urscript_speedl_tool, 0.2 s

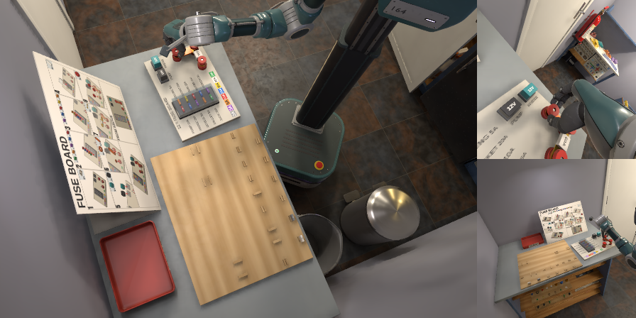R -113 985 676, -1 100 0, -64 -1 77, 20, tips 16 28 124, 24 64 125, 6 63 125, -10 42 56, -22 42 51. Base. Camera 1045, 8 95 31, 100 -8 0

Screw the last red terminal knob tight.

speedl(in_tool([0.002, -0.006, 0.002, -0.01, -0.03, 1.24]), a=5)
rq_move(242)
set_thumb([0.000, 0.000, 0.000])
set_index([0.000, 0.000, 0.000])
set_middle([0.000, 0.000, 0.000])
set_ring([0.000, 0.000, 0.000])
set_little([0.000, 0.000, 0.000])
set_base([0.000, 0.000, 0.00])
